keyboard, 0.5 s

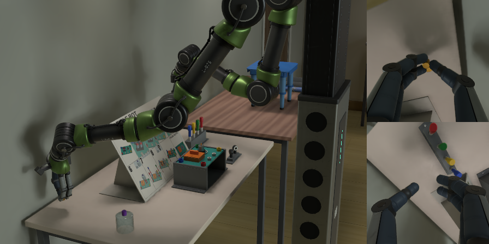R -25 626 2085, 0 100 0, 57 0 -82, 30, tips 0 -24 146, 12 23 146, -12 23 147. L -424 765 1517, 0 100 1, -66 0 75, 2, tips 0 11 146, 12 -9 147, -12 -8 147. Base. Camera 1579, -1 32 95, 100 2 0

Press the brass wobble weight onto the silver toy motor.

R> x1 L> d91 r69 w3 x2
